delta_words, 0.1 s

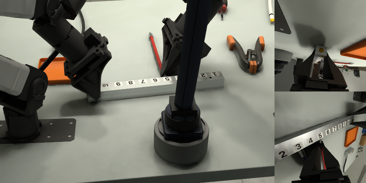R 60 557 862, -57 82 -9, -80 -57 -15, 10. L -97 561 801, 61 78 11, -17 -1 99, 30. Camera 578, 0 58 82, 100 1 0

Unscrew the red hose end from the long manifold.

R right 1 down 1 tipnear 1 tipleft 7 close 5 L right 0 tipaway 0 close 10
